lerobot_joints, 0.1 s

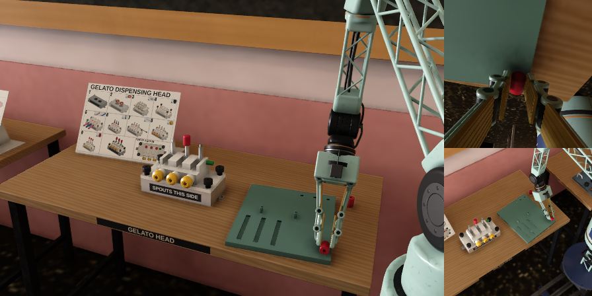R joints 64 49 127 21 37 2, 284 -350 50, -3 55 -83, -100 -6 0, 23. Torso joints 229. Base. Camera 206 712 765, 32 -86 -40, -93 -36 2
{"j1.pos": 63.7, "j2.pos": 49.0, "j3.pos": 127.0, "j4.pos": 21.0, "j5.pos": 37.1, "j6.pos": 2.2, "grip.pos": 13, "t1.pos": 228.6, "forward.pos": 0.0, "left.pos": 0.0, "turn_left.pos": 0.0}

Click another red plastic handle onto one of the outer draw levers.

{"j1.pos": 63.4, "j2.pos": 47.0, "j3.pos": 127.0, "j4.pos": 20.7, "j5.pos": 38.5, "j6.pos": 1.2, "grip.pos": 8, "t1.pos": 228.8, "forward.pos": 0.0, "left.pos": -0.1, "turn_left.pos": 0.0}
